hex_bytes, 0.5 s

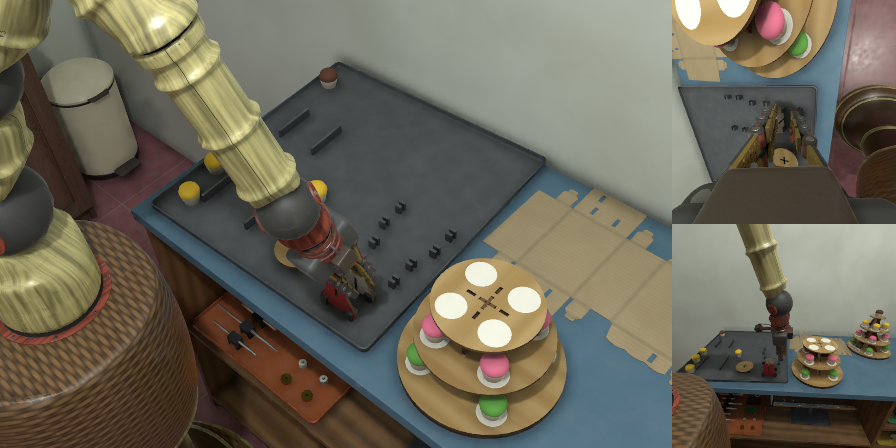R -34 954 744, 27 92 28, -61 39 -69, 22. Base. Camera 1899, -5 74 67, 100 7 0

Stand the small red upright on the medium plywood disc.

5EB7F28E64917F07E5D55800800800
